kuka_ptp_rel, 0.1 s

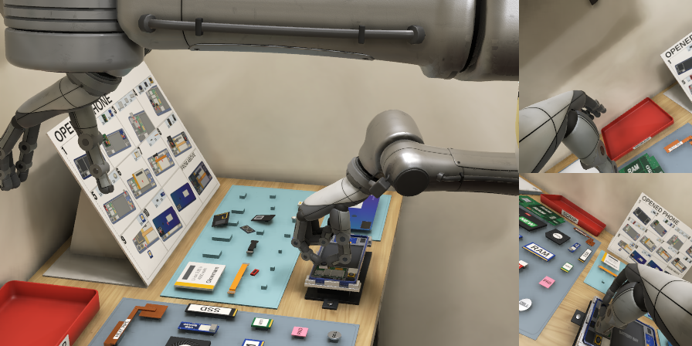R joints -22 24 -16 127 3 -67 30, 386 -316 61, -4 6 -100, 99 -9 -4, 0, tips 18 39 123, 19 63 124, 7 47 76, -11 44 67. L joints 89 32 -83 85 -123 70 -100, 672 -26 310, 0 0 -100, -100 0 0, 104, tips 9 10 133, 25 -112 135, 6 -113 135, -11 -113 131. Torso joints 882. Base. Camera 195 876 736, 22 -89 -39, -97 -23 -2

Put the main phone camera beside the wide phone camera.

R: PTP_REL {A1 -1.31, A2 -0.05, A3 -0.25, A4 0.09, A5 -0.43, A6 0.58, A7 -0.22}
L: PTP_REL {A1 -0.02, A2 -0.02, A3 0.00, A4 -0.08, A5 0.01, A6 -0.03, A7 -0.05}
